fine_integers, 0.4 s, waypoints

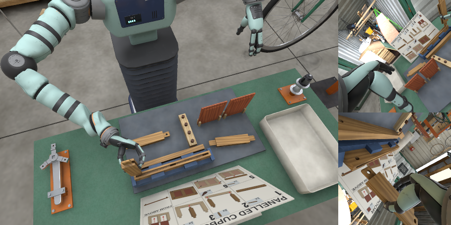R 650 -181 200, 100 -4 0, 4 100 -1, 31, tips 13 17 104, 17 61 105, 3 61 105. L 407 281 365, 0 0 -100, -100 0 0, 81, tips 13 10 103, 18 -89 104, 3 -90 105. Base. Camera 815 -98 832, -44 12 -89, 29 96 -2
65038,-18100,20033,252,15688,-379,3099,1270,1709,10428,1698,6056,10504,335,6079,10498,40719,28131,36454,22223,-22181,31,8060,1268,1031,10331,1783,-8903,10426,347,-8952,10525,0,0,0

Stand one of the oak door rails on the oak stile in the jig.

65479,-18026,19433,54,15500,-404,1694,1396,3657,9934,1680,4840,10233,355,5392,10307,40707,28139,36495,22213,-22192,6,8060,1267,1031,10331,1783,-8903,10426,347,-8952,10525,-8,89,9
